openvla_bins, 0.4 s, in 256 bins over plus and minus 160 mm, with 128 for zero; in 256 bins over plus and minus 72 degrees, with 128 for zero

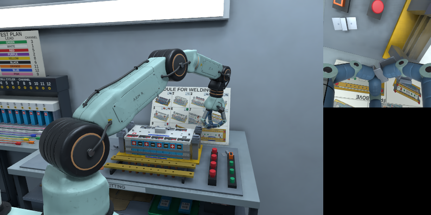R 229 90 1087, -8 94 32, -90 -20 38, 10, tips 0 -13 131, 15 9 132, -9 2 130. Base. Camera 526, -3 -96 -28

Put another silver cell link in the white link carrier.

77 96 129 123 170 133 0 128 128 128 128 128 128 128 128 129 128 128 128
